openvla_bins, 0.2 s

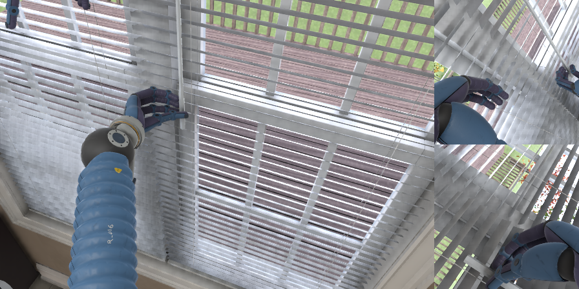R -87 -72 811, 76 -19 63, -60 -59 54, 14, tips 15 27 144, 23 55 142, 6 55 142, -10 57 137. L -307 -243 666, -4 71 71, -72 47 -51, 116, tips 15 27 139, 23 -111 142, 6 -111 142, -10 -112 137. Camera 2053, 4 -71 -71

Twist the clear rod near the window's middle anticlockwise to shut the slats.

130 128 129 128 127 128 12 128 130 128 128 125 128 128 126 128 128 125 128 129 128 128 128 128 128 255 128 128 128 128 128 128 128 128 128 128 128 128
